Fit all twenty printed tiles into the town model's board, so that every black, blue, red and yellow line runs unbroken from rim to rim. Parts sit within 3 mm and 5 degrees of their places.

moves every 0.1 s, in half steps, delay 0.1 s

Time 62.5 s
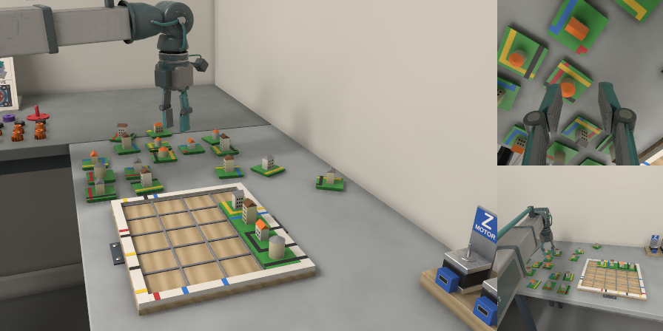C522 R457581509500600500583500445036e438525492

R423500638502554501500
R423500638500554500500
R429502628500552500500
R437504612500546500500
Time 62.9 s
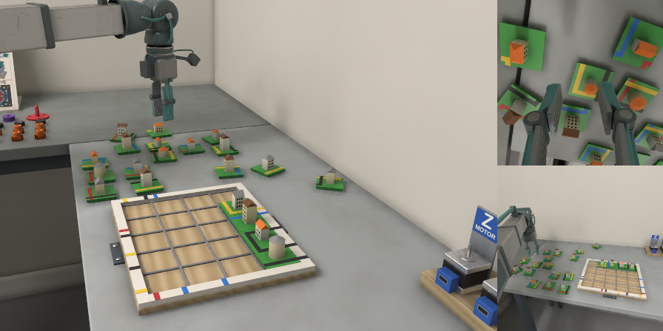C522 R446581530500600500564500423036e429525511

R450508587502536501500
R467516559502526501500
R480520535
hold
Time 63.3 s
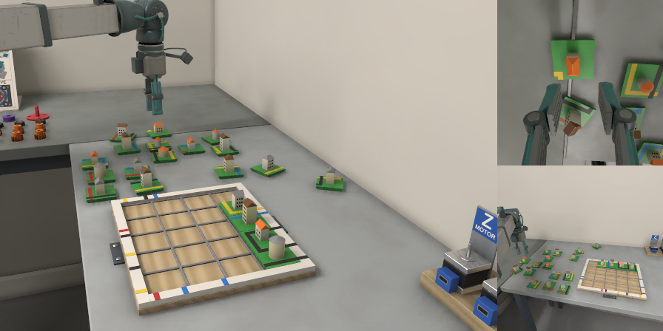C522 R439582544500600500548500412036e422526525

hold
hold
hold
R507516504
R512532506
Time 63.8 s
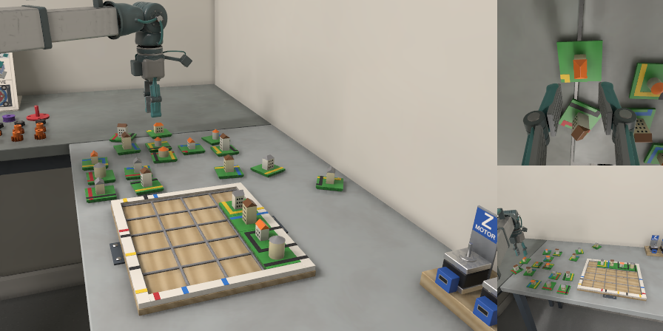C522 R438584545500600500547500412036e421528526

R516550508
R516558508
R511554506
R505542503
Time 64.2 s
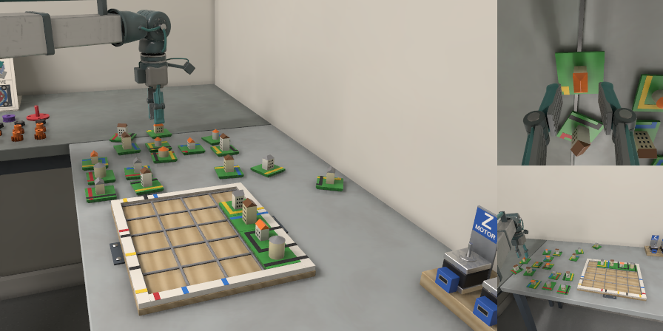C522 R440590546500600500547500412036e423533527

R504526502
R502514501
R500508500
hold
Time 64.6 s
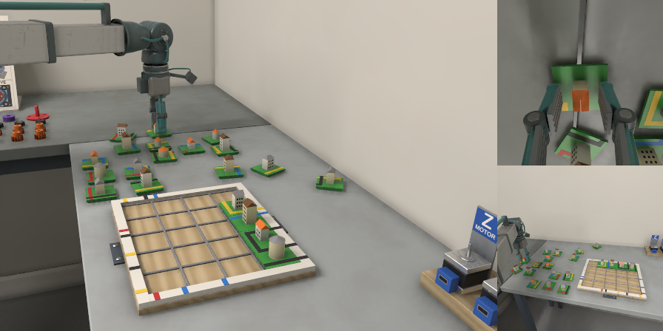C522 R441595547500600500547500412036e424537528

R500502500500502500464
R500500500
hold
R500500500500500500500
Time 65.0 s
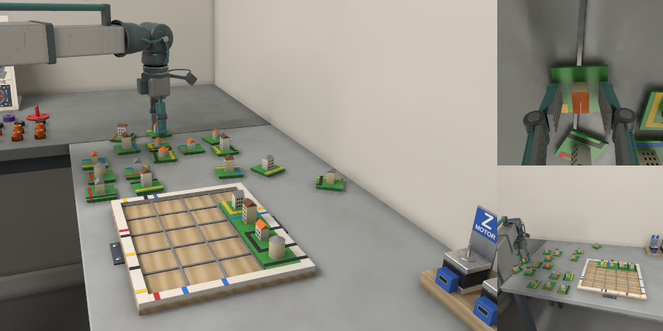C522 R441596547500600500546500411036e424538528

hold
hold
hold
hold
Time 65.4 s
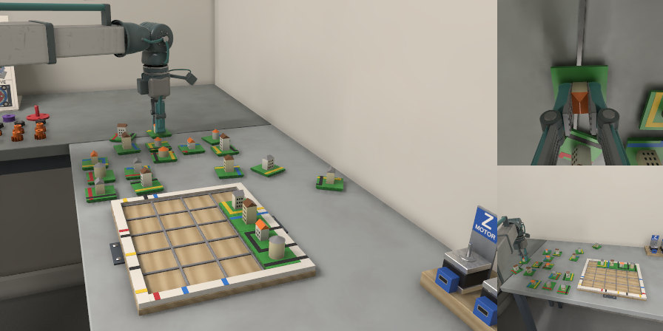C522 R441596547500600500546500411013e424538528

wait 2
R500486500
R500470500
R501440498
R503416495500498500500
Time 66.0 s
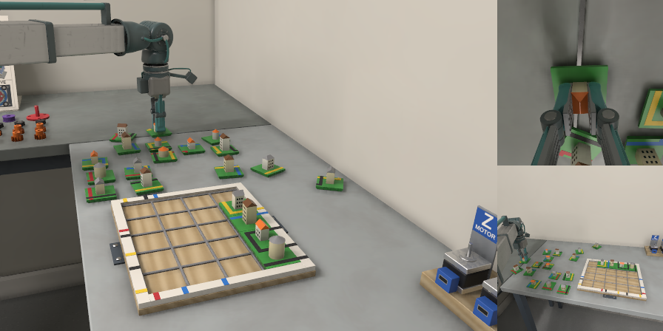C522 R441594547500600500546500411013e424536528

R509408482500492500500
R519414465500482500500
R532440438500470500500
R545466413500460500500
